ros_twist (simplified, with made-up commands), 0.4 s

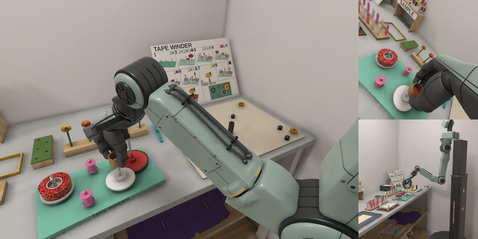R 409 347 118, 0 -1 -100, 84 55 0, 32, tips 20 30 149, 31 81 150, 8 81 150, -13 49 73. Base. Camera -12 271 483, 82 -18 -54, -21 -98 0

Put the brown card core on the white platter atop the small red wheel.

twist: {linear: {x: 0.002, y: 0.001, z: -0.032}, angular: {x: 0.00, y: 0.00, z: 0.00}}
gripper: {position: 0.017}
thumb: {thumb_x: 0.000, thumb_y: 0.000, thumb_z: 0.000}
index: {index_x: 0.000, index_y: 0.000, index_z: 0.000}
middle: {middle_x: 0.000, middle_y: 0.000, middle_z: 0.000}
ring: {ring_x: 0.000, ring_y: 0.000, ring_z: 0.000}
cmd_vel: {linear: {x: 0.000, y: 0.000}, angular: {z: 0.000}}
